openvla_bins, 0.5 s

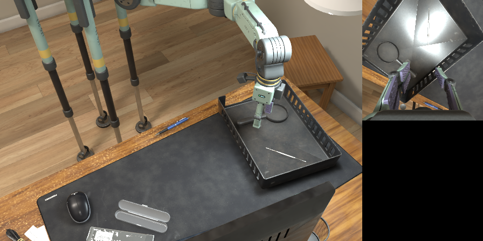R 240 -17 1116, 3 65 76, -45 69 -57, 60. Camera 972, -3 -65 -76

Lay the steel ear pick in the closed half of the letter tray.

done
